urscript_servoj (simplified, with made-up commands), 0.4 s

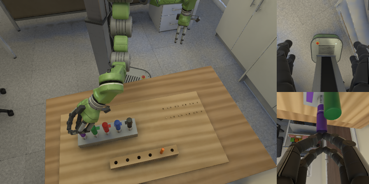R joints 76 14 27 88 99 124 88, 58 -750 173, -50 -50 -70, 71 -70 -1, 0, tips 18 -7 147, 18 6 147, -18 7 148, -18 -6 148. L joints -24 -40 88 67 115 154 -131, 384 60 79, 0 0 -100, 0 -100 0, 126, tips 18 74 147, 18 -74 147, -18 -74 147, -18 74 147. Torso joints 663. Base. Camera 354 -933 831, -13 53 -84, 96 26 2
right: servoj([1.3319, 0.2517, 0.4715, 1.5390, 1.7281, 2.1582, 1.5388])
right: rq_move(255)
right: set_thumb([0.018, -0.007, 0.147])
right: set_index([0.018, 0.006, 0.147])
right: set_middle([-0.018, 0.007, 0.148])
right: set_ring([-0.018, -0.006, 0.148])
left: servoj([-0.4235, -0.7006, 1.5396, 1.1657, 2.0103, 2.6801, -2.2788])
left: rq_move(0)
left: set_thumb([0.018, 0.074, 0.147])
left: set_index([0.018, -0.074, 0.147])
left: set_middle([-0.018, -0.074, 0.147])
left: set_ring([-0.018, 0.074, 0.147])
set_torso([0.663])
set_base([0.000, 0.000, 0.0000])

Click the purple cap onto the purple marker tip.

right: servoj([1.3342, 0.2454, 0.4311, 1.5319, 1.7695, 2.1059, 1.5966])
right: set_thumb([0.019, 0.005, 0.141])
right: set_index([0.018, -0.012, 0.138])
right: set_middle([-0.018, -0.013, 0.137])
right: set_ring([-0.018, 0.013, 0.137])
left: servoj([-0.4315, -0.6950, 1.5435, 1.1566, 2.0038, 2.6844, -2.2758])
set_torso([0.662])
set_base([0.000, 0.000, 0.0005])
